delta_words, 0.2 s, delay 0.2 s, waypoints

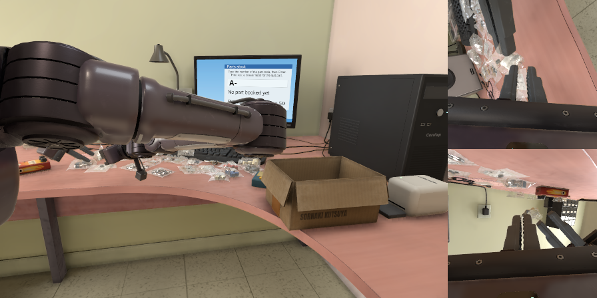R -376 232 767, -78 31 54, -51 17 -84, 3. L -425 232 747, 41 67 62, -34 74 -58, 13. Camera 321, 0 26 96, 100 -1 0

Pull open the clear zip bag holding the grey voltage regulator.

R left 1 away 1 open 2 L right 7 down 6 away 9 ccw 1
